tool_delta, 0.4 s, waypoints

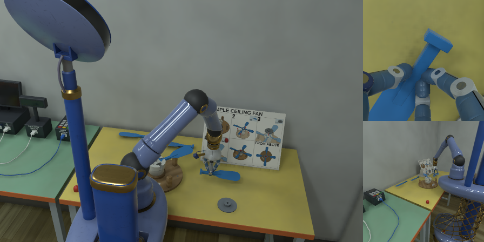R 193 1155 1342, 1 100 0, 14 0 99, 7, tips 0 -23 146, 6 2 147, -5 2 147. Base. Camera 1210, 2 54 84, 100 -4 0

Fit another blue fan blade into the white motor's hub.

R567494432463484528507t500513495i480491486m520490486 B500500500
